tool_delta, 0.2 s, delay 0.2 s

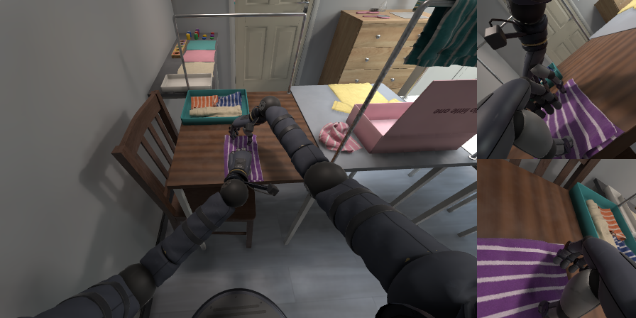R 11 541 597, 1 100 4, -84 -1 54, 60, tips 15 9 124, 21 84 125, 4 84 125, -13 85 122, -27 87 110. L 28 530 443, 7 86 51, -10 52 -85, 43, tips 16 -17 124, 21 -75 125, 4 -75 125, -13 -75 122, -27 -77 110. Base. Head -4 48. Camera 1347, 0 74 67, 100 0 0

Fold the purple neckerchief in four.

R512439479490501516498t500501500i500500500r500499500l500499500 L483511478495506511505t499502500i500497500m500496500r500497500l500497500 B500500500
